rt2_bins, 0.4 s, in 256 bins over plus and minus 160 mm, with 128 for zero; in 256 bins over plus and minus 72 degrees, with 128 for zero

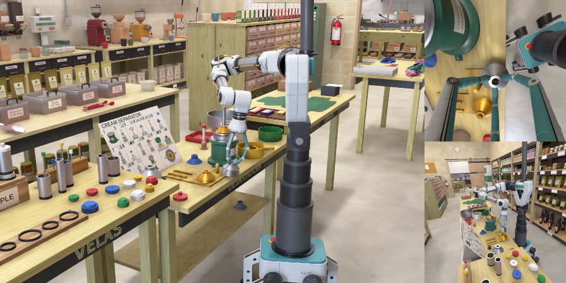R 291 -60 66, 14 2 -99, -56 82 -6, 27, tips 0 -20 199, 18 10 200, -17 10 199. Base. Camera 128 1944 773, 12 -95 -29, -99 -13 0

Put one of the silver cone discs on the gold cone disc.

0 132 117 197 128 129 128 237 128 128 128 128 128 128 128 128 128 128 128 128
